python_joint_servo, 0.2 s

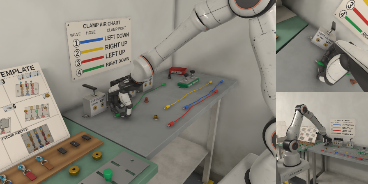R joints -6 19 112 -10 14 4, 680 82 -2, 1 0 -100, 100 7 1, 4, tips 24 49 155, 25 86 156, 9 62 105, -14 57 94, -30 55 85. Torso joints 430. Base. Camera -45 627 479, 69 -62 -38, -67 -74 0
arm.servo_j([-0.106, 0.323, 1.949, -0.169, 0.250, 0.066])
arm.gripper.move(0.004)
arm.move_thumb(0.024, 0.049, 0.155)
arm.move_index(0.025, 0.086, 0.156)
arm.move_middle(0.009, 0.062, 0.105)
arm.move_ring(-0.014, 0.057, 0.094)
arm.move_little(-0.030, 0.055, 0.085)
torso.move(0.430)
base.move(0.000, 0.000, 0.000)

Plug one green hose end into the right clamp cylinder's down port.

arm.servo_j([-0.105, 0.325, 1.951, -0.171, 0.252, 0.065])
arm.gripper.move(0.000)
arm.move_thumb(0.024, 0.051, 0.155)
arm.move_index(0.025, 0.081, 0.157)
arm.move_little(-0.030, 0.055, 0.086)
